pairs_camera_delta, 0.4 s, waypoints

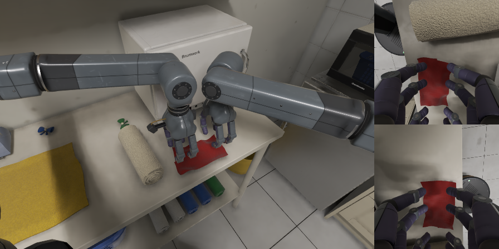R 102 38 698, 0 69 73, 42 66 -62, 44, tips 22 -32 175, 22 31 176, -22 31 175, -22 -31 175. L -24 80 656, 0 69 73, -42 -66 62, 44, tips 22 32 176, 22 -31 176, -22 -32 176, -22 31 176. Head 14 47. Camera 610, 0 -68 -73

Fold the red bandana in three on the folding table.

R: position x=+5 y=+42 z=+40 rotation rx=+0.5 ry=+0.3 rz=+0.3 grip=+1 thumb thumb_x=+0 thumb_y=+0 thumb_z=+1 index index_x=+0 index_y=+1 index_z=+1 middle middle_x=+0 middle_y=+1 middle_z=+1 ring ring_x=+0 ring_y=-1 ring_z=+1 | L: position x=+7 y=+40 z=+42 rotation rx=+0.5 ry=+0.4 rz=+0.2 grip=+3 thumb thumb_x=+0 thumb_y=+1 thumb_z=+0 index index_x=+0 index_y=-2 index_z=+0 middle middle_x=+0 middle_y=-1 middle_z=+0 ring ring_x=+0 ring_y=+2 ring_z=+0
